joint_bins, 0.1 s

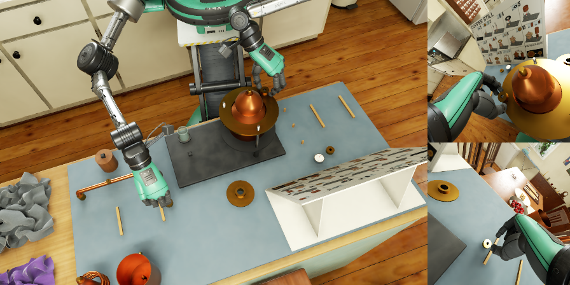R joints 62 37 -52 73 59 -61 2, 646 -210 81, 1 0 -100, 92 39 0, 9, tips 15 30 125, 15 64 126, 7 43 75, -10 41 66, -21 39 59. L joints 119 36 -107 128 80 -104 140, 388 120 195, 3 -1 -100, -61 -79 -1, 27, tips 15 -26 125, 24 -68 125, 6 -68 125, -10 -40 66, -21 -39 59. Torso joints 312. Base. Camera 999 -45 929, -52 -1 -85, 9 99 -7

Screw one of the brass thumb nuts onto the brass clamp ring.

128 128 128 127 128 128 127 25 128 128 128 128 128 128 128 128 128 128 128 128 128 128 128 133 123 125 127 134 131 131 73 128 128 128 128 128 128 128 128 128 128 128 128 128 128 128 128 128 128 128
